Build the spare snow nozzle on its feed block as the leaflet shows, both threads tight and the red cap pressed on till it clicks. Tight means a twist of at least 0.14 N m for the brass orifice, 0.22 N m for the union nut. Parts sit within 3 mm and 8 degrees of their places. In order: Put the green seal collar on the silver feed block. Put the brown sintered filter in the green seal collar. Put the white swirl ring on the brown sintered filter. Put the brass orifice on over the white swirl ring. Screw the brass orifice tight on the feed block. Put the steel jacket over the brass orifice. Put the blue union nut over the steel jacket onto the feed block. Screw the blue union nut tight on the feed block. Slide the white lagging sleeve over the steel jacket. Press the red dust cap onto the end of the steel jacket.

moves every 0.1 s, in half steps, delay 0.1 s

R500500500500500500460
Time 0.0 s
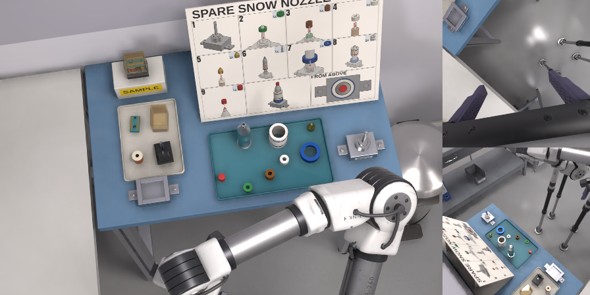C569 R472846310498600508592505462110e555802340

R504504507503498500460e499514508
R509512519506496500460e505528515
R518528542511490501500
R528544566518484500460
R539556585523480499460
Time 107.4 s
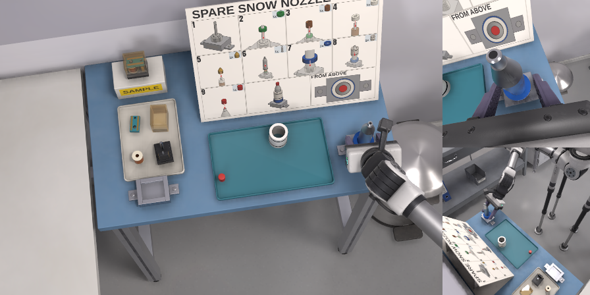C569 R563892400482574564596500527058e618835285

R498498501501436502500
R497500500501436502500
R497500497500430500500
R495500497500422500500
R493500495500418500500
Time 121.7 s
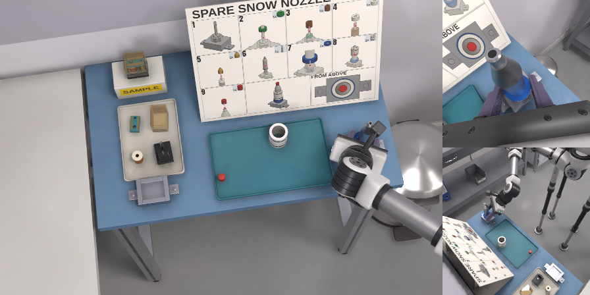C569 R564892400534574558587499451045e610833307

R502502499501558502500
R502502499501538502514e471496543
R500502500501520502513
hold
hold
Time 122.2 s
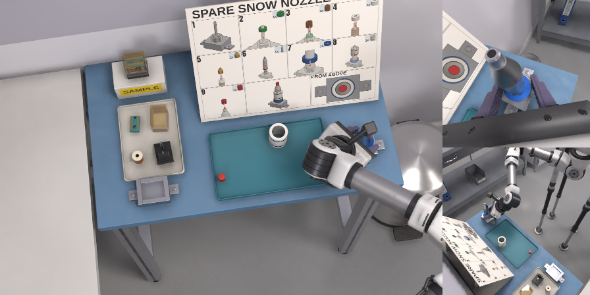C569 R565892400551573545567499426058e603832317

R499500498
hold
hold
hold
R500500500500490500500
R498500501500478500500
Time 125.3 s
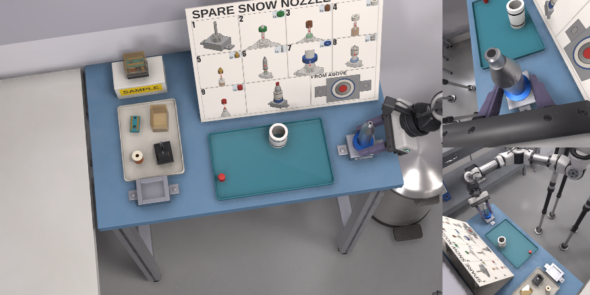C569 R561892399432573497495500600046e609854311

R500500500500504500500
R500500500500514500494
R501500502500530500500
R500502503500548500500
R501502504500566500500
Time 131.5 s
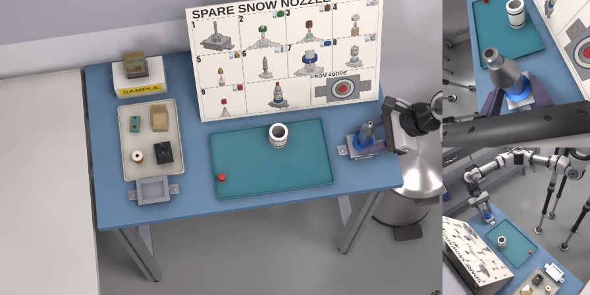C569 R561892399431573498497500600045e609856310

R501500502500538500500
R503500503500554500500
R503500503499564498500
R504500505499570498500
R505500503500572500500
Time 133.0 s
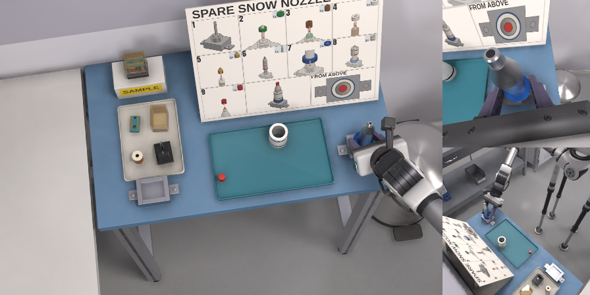C569 R562892401479573565595500531044e616828286

R502498499500506500500
R502498499500512500500
R503498497499518498500
R503500497497526500500
R503500497498534501500
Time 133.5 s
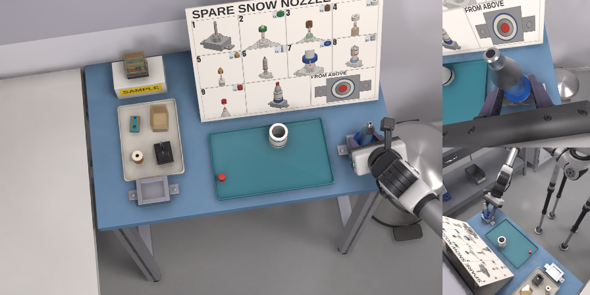C569 R563892401485574566598500522044e616828287

R503500497500538500500e495500522
R503500497500540500500
R503500497498540501500
R503500497498540501500
R503498497500540500500
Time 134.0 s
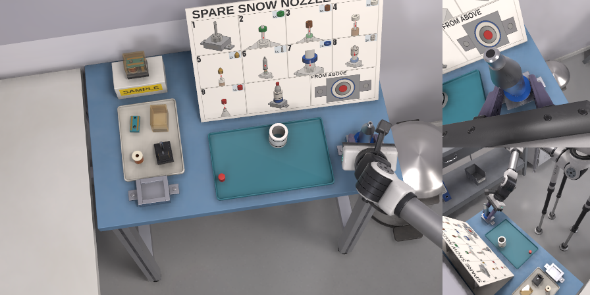C569 R563892401508574567599500489044e614829294

R503498497500532500500
R502498499500522500500
R500500500500496500500
hold
hold
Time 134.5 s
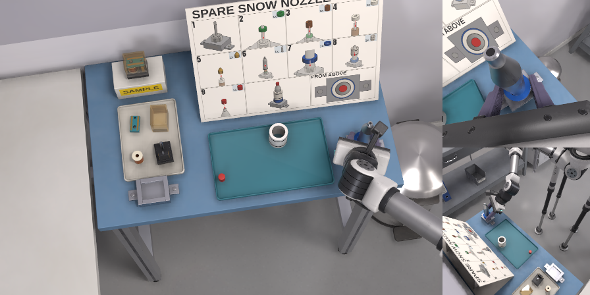C569 R564892400516574566597500476045e614830297

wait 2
R500500500500502500500
R500498500500504500500
R500498500500510500500
R502498499500514500500
R503498500500516500500
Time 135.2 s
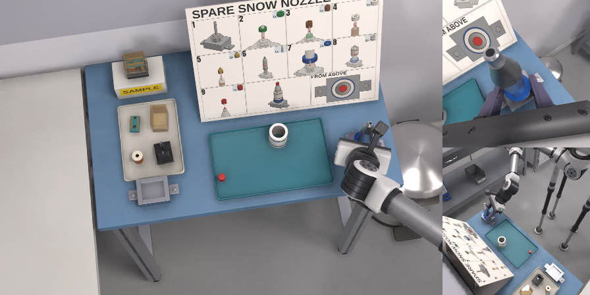C569 R564892400518574565596500474045e613830298

hold
R501500502500508500500
hold
hold
R500500500500504500514
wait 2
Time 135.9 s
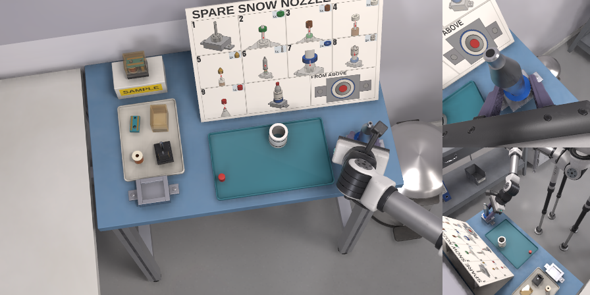C569 R564892400521574564595500470045e613830299

hold
hold
hold
R500498497
R498494489
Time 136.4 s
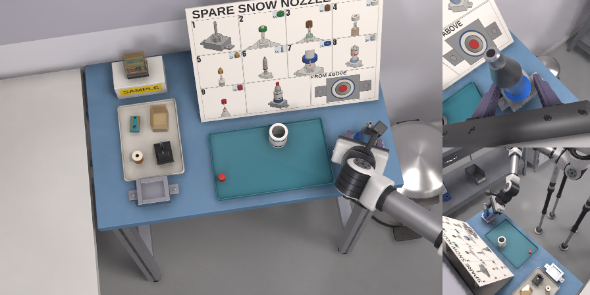C569 R564892400522574564595500468059e612830300

R492488475
R483478456500496500500
R471468445500492500500e505470466
R442466460500486500500e493468492
R407470487500480500503
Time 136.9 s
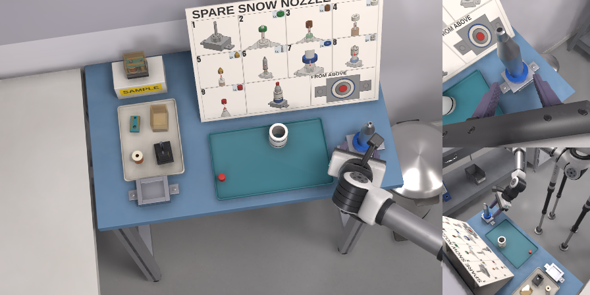C569 R554885390517574566597500475059e613824295

R387476513498478501500
R383478527498480501500
R383478530500480500500
R384480531502480499495e444486582
R400492531503480500500
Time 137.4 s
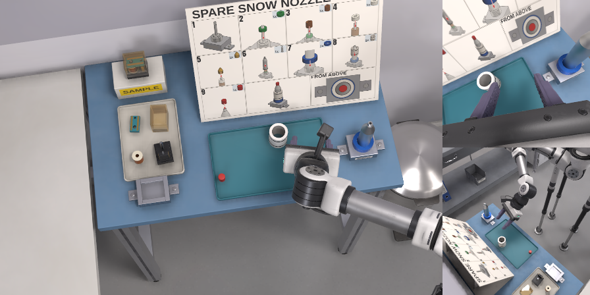C569 R525880397505574568600499494062e602822315

R420506529503482500500
R453520522501488502500
R481524514501492502500
R497516505
hold
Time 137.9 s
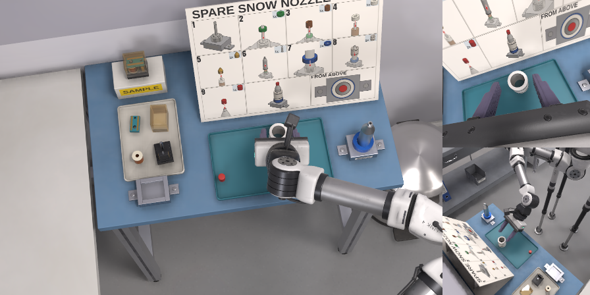C569 R516884401499573568600500502057e597825323

R500500500
hold
R498502501
R501510507
R500520513
R501534520
R500544521500498500500
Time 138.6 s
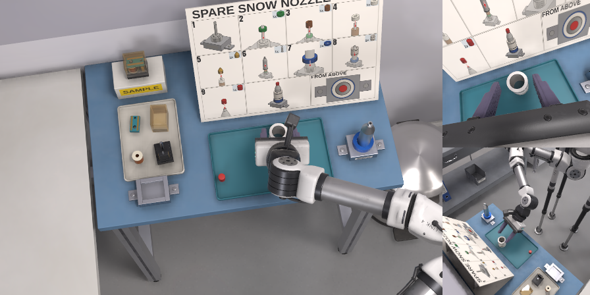C569 R516887403499573569600500502057e596828325

R500544516
R501536507
R500522503
R500510500
hold
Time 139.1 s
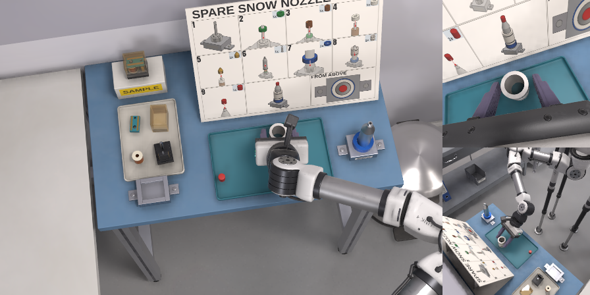C569 R516895406498573569600500503057e596833327

hold
R500500500500500500479
hold
hold
hold
hold
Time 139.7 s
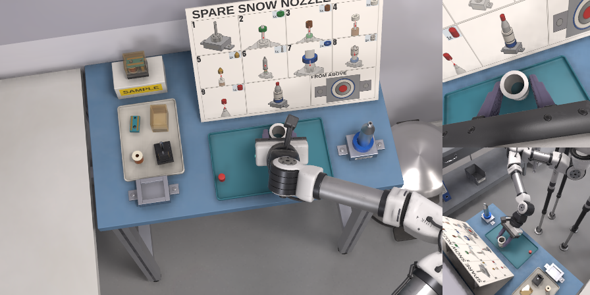C569 R516896406498573569600500503041e596833327

hold
R500500500500500500494
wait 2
R500488500e499486498
R500472500e499478496
R499452498500502500500e493466495
R503436497500506500500
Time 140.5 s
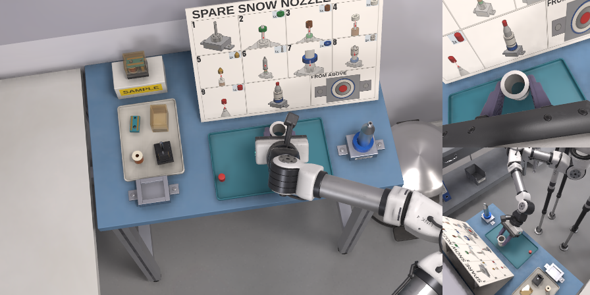C569 R516890406498573569600500502041e595829326

R516418497500510500500
R536408496499512498500
R566418491497512500500
R590436485498514501500e545488435
R605448484500514500500e555516432
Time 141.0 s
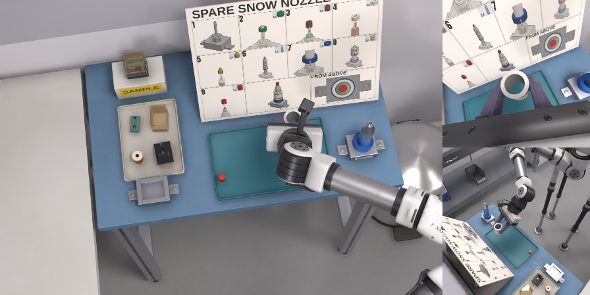C569 R529870404505573568600500492041e601819315

R606450485500514500500
R606448485500514500500
R606448485502514499500
R599454486502512499500
R587464491500512500500
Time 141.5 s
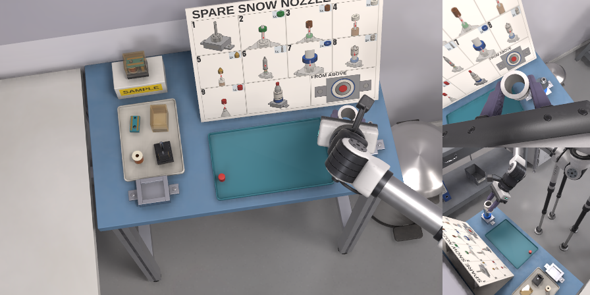C569 R556857400513573567598500480041e611820297

R558488500500510500500
R531508508502506499500
R509514508502504499500
hold
hold
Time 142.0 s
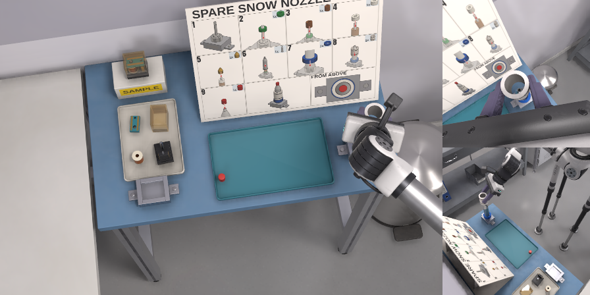C569 R564857400517573567597500475041e612820293

hold
R500512500
R500524500
R501540502
R500550500
R500556500
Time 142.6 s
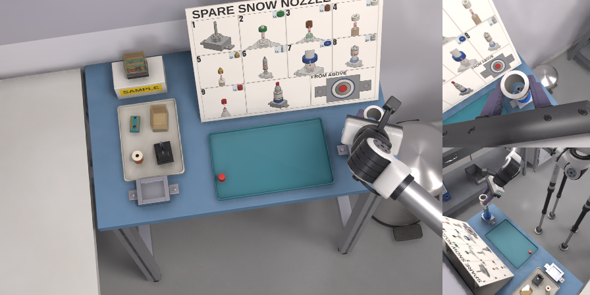C569 R564863400517573567597500475041e613824294

R500556500
R500558500
R500556500e505524503
R500552500e506520500
R500546500
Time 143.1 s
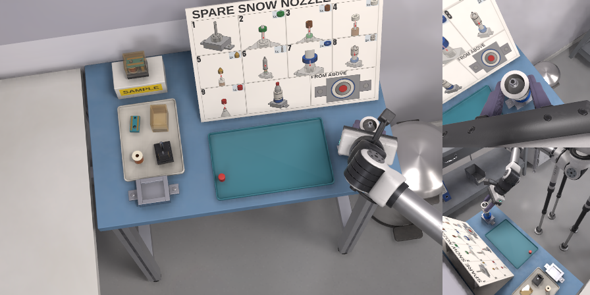C569 R564878400517572567597500475041e615831295

R500536500
R500526500
R500514500
R500508500
hold
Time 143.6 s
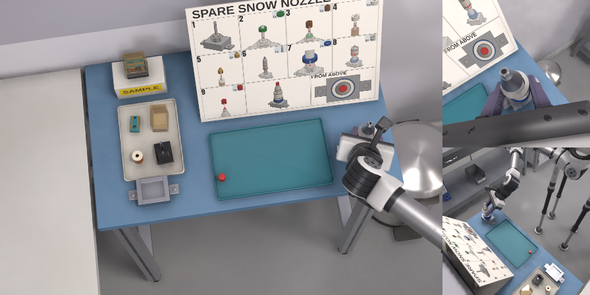C569 R564884400517573567597500475041e615834296

hold
R500500500500500500514
hold
hold
hold
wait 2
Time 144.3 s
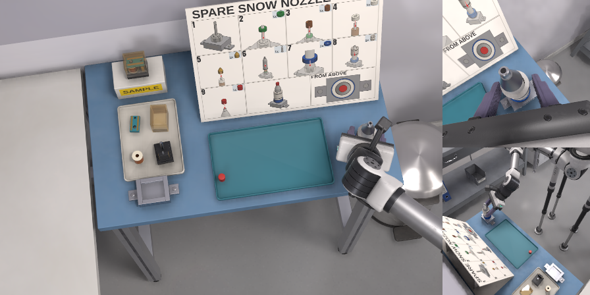C569 R564885400517573567597500475055e615834296

R499498498
R498490491
R494480481500498500500
R491464465494490500500
R484452453486478496500
R467452446481460493500
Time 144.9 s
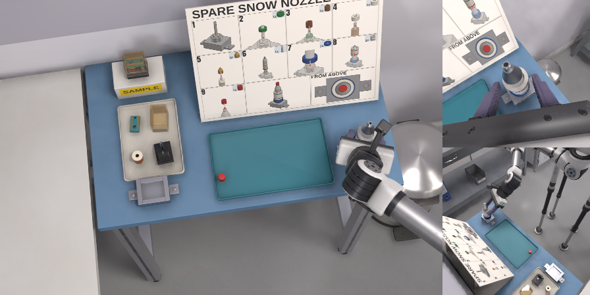C569 R562878394513575565598498482055e616829290

R446464449475448492476
R421490463475440495500
R398512480476436497500
R386528487482436500500
R383530490486436502500
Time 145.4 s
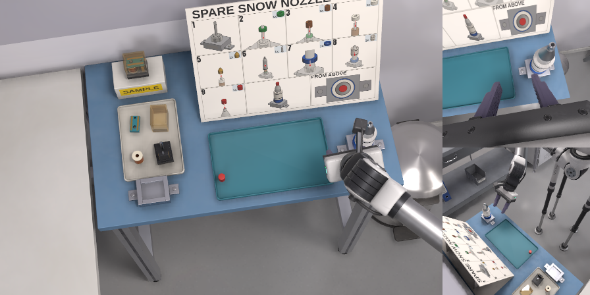C569 R541876385486587548594495535032e613826295

R385530489490434503500
R385528489492434507500
R385526489496434511500
R385526489502436514500
R386526487506436516500
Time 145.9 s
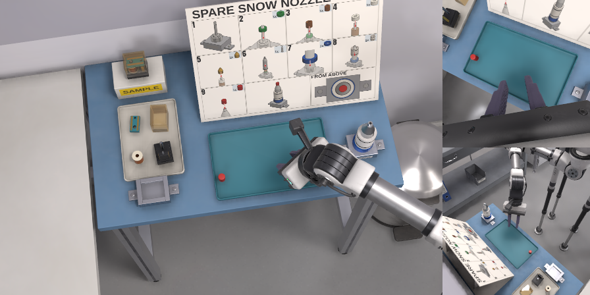C569 R510883382457586527558503581031e607838313

R389526487509438519500
R404528490511446519500
R425530493510456518500
R449528496509466513500
R470524499506478510500
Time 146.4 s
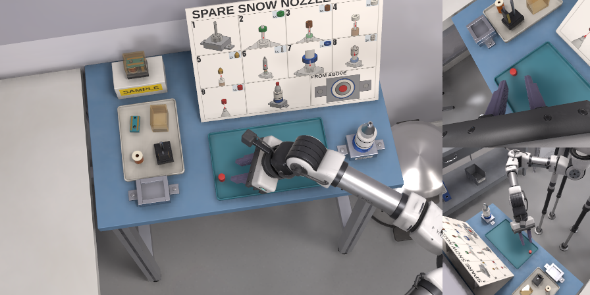C569 R488890380437577509516501599031e599856324

R487516500505490506500
hold
hold
hold
R494504502
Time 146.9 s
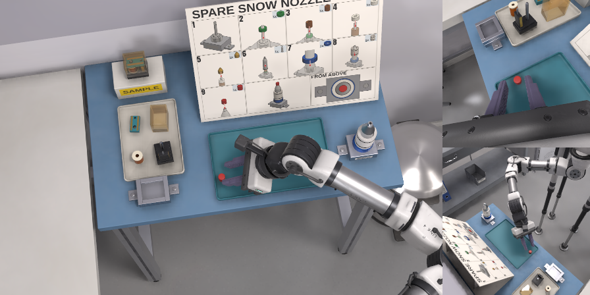C569 R486892380434575508512500599031e598859325

R487508503
R479518503
R476524502
R483526502
R493524501
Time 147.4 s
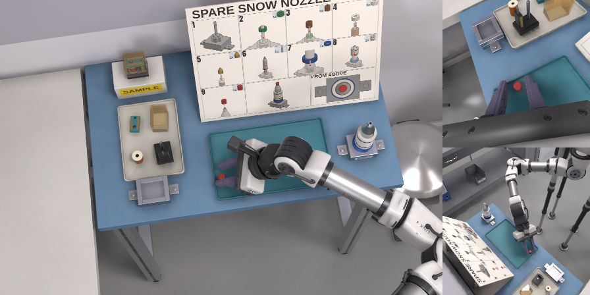C569 R482897381434575508512500599031e596861327

R497516500
R500510500
hold
hold
R500500500500500500477
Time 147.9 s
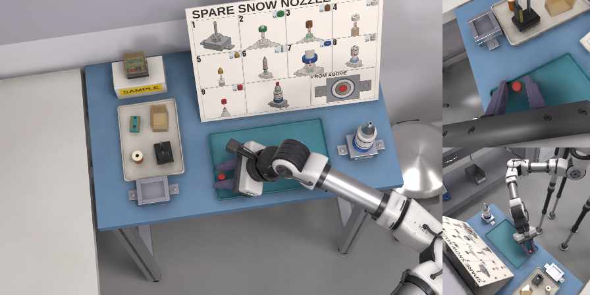C569 R482900381434575508512500599031e595862327

hold
hold
hold
hold
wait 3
R500486500
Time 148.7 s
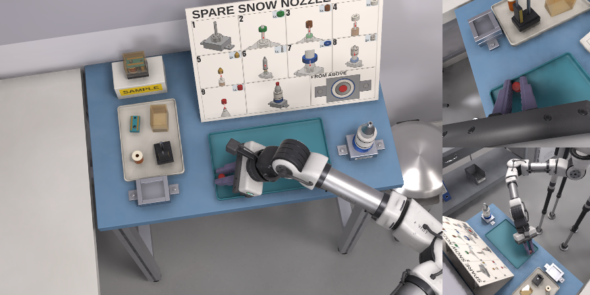C569 R482900381434575508512500599015e595862327

R504470502499502498500
R528454505493518492500
R556444510491536487500
R588444514491548484500
R609446517491554484500
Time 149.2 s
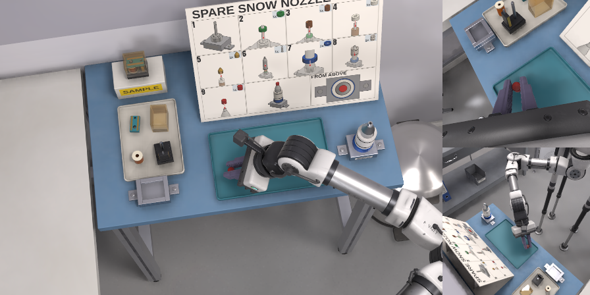C569 R492888383443580518533503594015e600849323

R618450517493558485500
R618450517495558488500
R619450519499558490500
R621448518502558493500
R621448518505560496500e525454428
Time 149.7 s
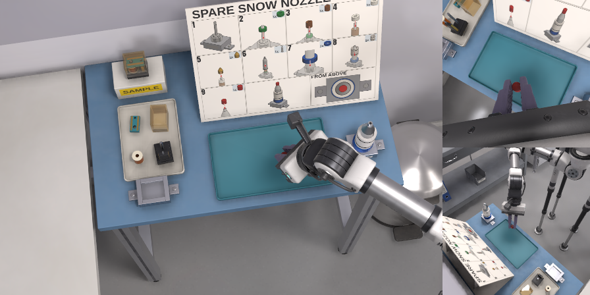C569 R523875387467586539576500565015e610831305

R621446518509560498500
R619446519511558501500
R618446517514556504500
R609452517515554505500
R597462517517548504500
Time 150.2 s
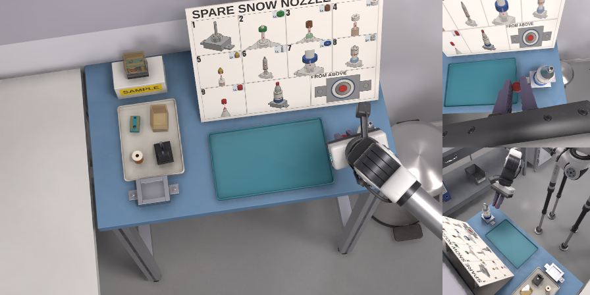C569 R554861392491580559598498518015e615823287

R565484518515536505500
R534506518511524504500
R512512511507512502500
hold
R500500500
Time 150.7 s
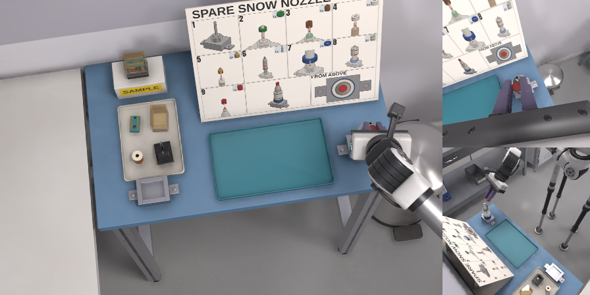C569 R563861395501575566600500498015e616823284

hold
hold
hold
R500500503
R501502507
R501502510
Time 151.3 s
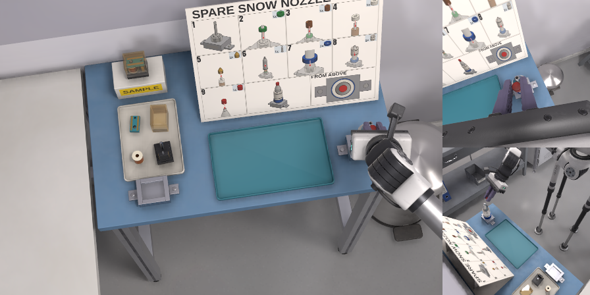C569 R563861396501575566600500498015e616823284

R499502511
R500502513
R500502513
R502502511
R501502510500502500500
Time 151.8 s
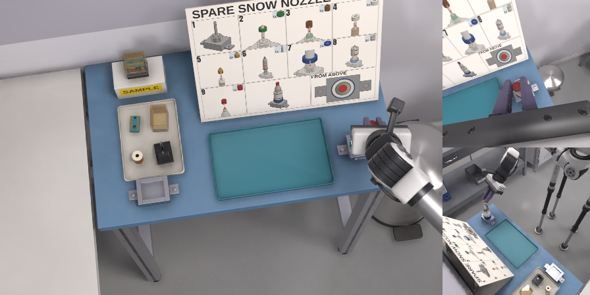C569 R563861398501575566600500498015e615823287

R501502510
R501504510
R501508507
R500512503
R500512500
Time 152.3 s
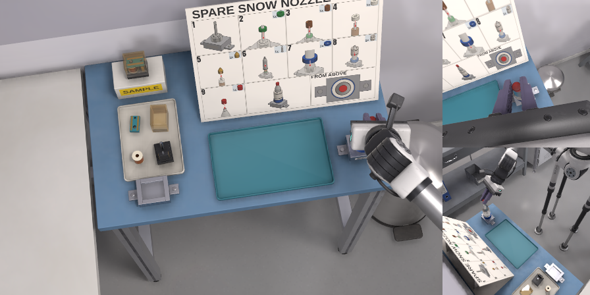C569 R564862401502575566600500497015e615824289

R499512498
R500512500
R500512500
R500512500
R500512500
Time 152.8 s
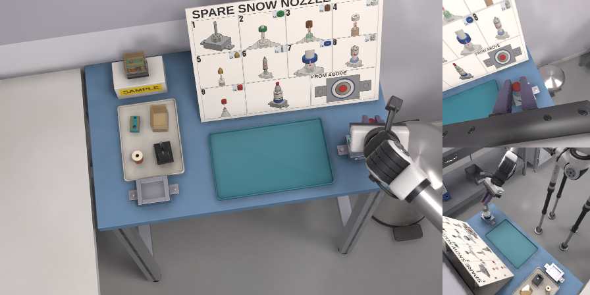C569 R563866401502575566600500497015e615825289

R500514500
R500518500
hold
R500502503500500500500
R500502500497500500500
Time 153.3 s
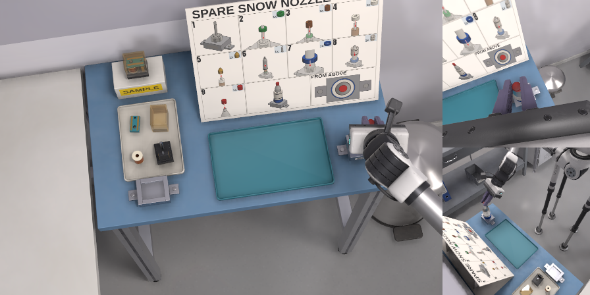C569 R563866401502574568600500498015e615826289

hold
R500502500
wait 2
R500502500500500500514
R500502500498500501500
hold
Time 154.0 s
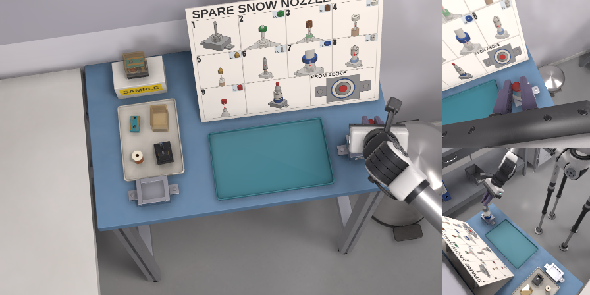C569 R563866401502575566600500497015e615826289

hold
hold
hold
hold
hold
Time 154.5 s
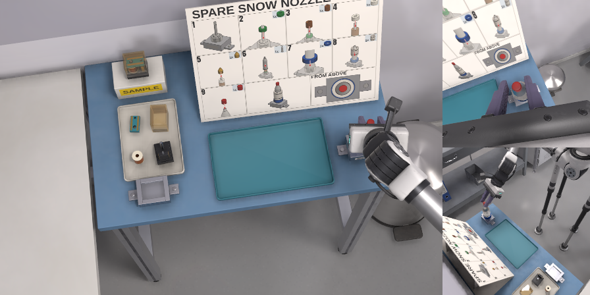C569 R563866401501575566600500498029e615826289

hold
R501496492
R500488482
R500476466
R499466453
R500456442
R499446438500500500540
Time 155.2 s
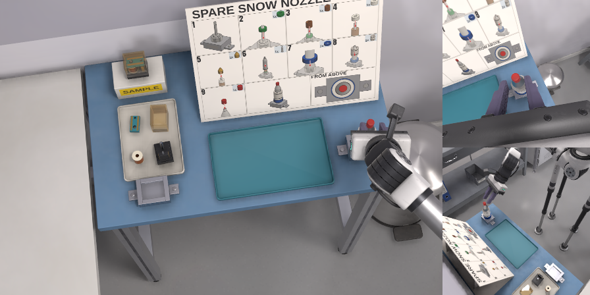C569 R563861393502575566600500497029e616823280

R499438438500500500540
R497436439500500500540
R499446450500498500540
R500464466
R500482484498500501500
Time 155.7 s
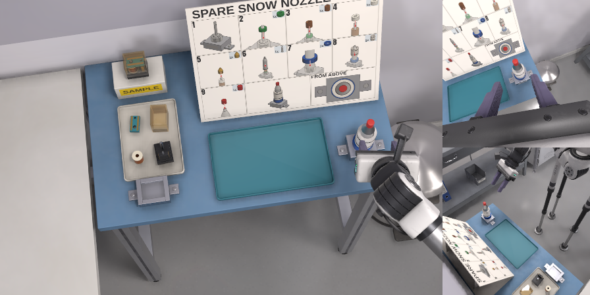C569 R563845377501574567600500498069e616818268

R499494496
R500498500
hold
hold
hold
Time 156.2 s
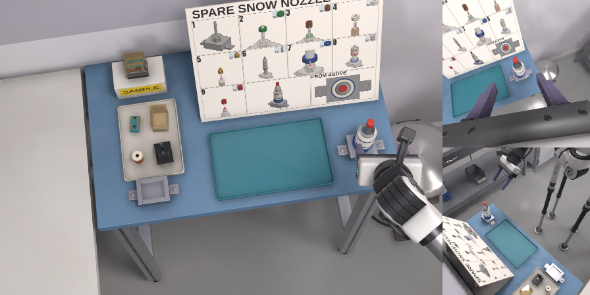C569 R563844377501575566600500498070e616818268

hold
hold
hold
hold
hold
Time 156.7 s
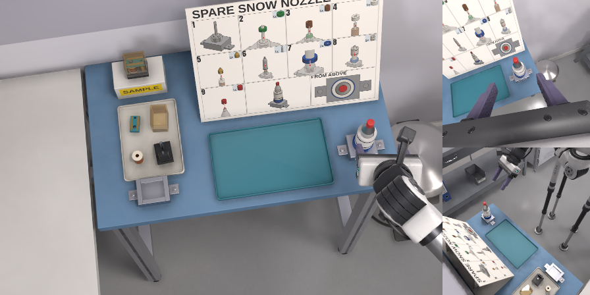C569 R563844377501575566600500498070e616818268

done
